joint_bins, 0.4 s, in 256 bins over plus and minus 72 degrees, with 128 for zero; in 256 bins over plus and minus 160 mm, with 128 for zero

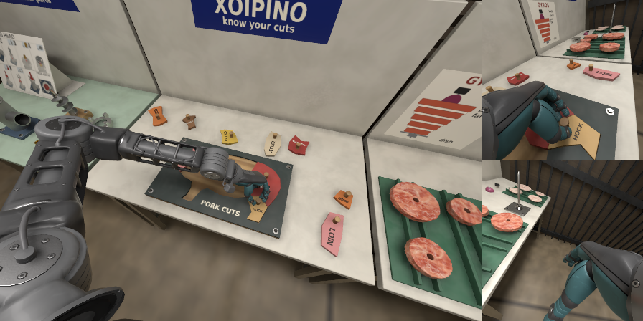R joints 14 125 -5 143 88 -81 131, 360 -388 247, 15 13 -98, 21 -97 -9, 96, tips 15 -12 123, 21 106 124, 4 106 125, -13 107 122. L joints 61 75 -84 126 64 -35 48, 439 180 51, -14 -39 -91, -95 31 1, 19, tips 15 -29 124, 25 -63 125, 6 -63 125, -10 -42 56. Torso joints 290. Base. Head 43 55. Camera 213 50 644, 42 40 -82, 69 -73 0

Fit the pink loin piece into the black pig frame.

128 128 128 128 128 128 128 255 128 128 128 128 128 128 128 128 128 128 128 128 143 116 129 122 147 116 118 123 128 133 128 127 122 128 128 122 128 128 129 134 128 128 128 128 128 128
